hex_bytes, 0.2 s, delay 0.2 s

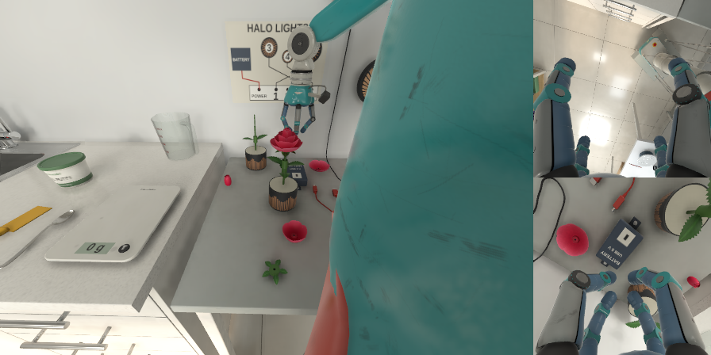R 94 190 547, 1 100 1, -99 1 16, 23, tips 0 -19 123, 18 0 123, 0 18 123, -18 0 123. L -398 -140 -102, 0 100 0, 51 0 86, 126, tips 0 73 123, 73 0 123, 0 -73 123, -73 0 123. Base. Head -59 34. Camera 1226, 0 57 83, 100 0 0

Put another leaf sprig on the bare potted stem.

93D6258CE7FD7F266ED02800800800800800800800800800800800800800800800800800800000800800800800800800800800800800800800800800800800800
